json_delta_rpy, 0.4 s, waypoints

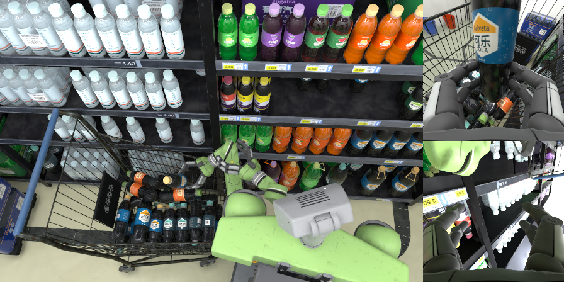R 376 325 1085, 52 86 -4, -84 51 16, 102, tips 19 -59 147, 18 59 147, -18 59 147, -18 -59 147. L 295 515 857, -61 68 -41, 70 71 13, 54, tips 19 37 146, 18 -34 146, -18 -33 146, -18 37 146. Base. Camera -257 151 2432, 44 17 -88, 27 -96 -5

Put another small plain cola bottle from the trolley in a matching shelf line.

{"right": {"position": {"x": 0.6, "y": -0.8, "z": 0.2}, "rotation": {"roll": 0.0, "pitch": 0.0, "yaw": 0.1}, "thumb": {"thumb_x": -0.1, "thumb_y": 0.4, "thumb_z": -0.1}, "index": {"index_x": 0.0, "index_y": -0.2, "index_z": -0.1}, "middle": {"middle_x": 0.0, "middle_y": 0.2, "middle_z": -0.1}, "ring": {"ring_x": 0.0, "ring_y": 0.2, "ring_z": -0.3}}, "left": {"position": {"x": 40.6, "y": -47.5, "z": 45.2}, "rotation": {"roll": 10.2, "pitch": 16.7, "yaw": -16.8}, "grip": 0.31, "thumb": {"thumb_x": 0.0, "thumb_y": -36.2, "thumb_z": -13.1}, "index": {"index_x": 0.0, "index_y": 49.0, "index_z": -24.3}, "middle": {"middle_x": 0.0, "middle_y": 49.3, "middle_z": -24.4}, "ring": {"ring_x": 0.0, "ring_y": -50.6, "ring_z": -22.3}}, "base": {"forward": 0.0, "left": 0.1, "turn_left": 0.0}}
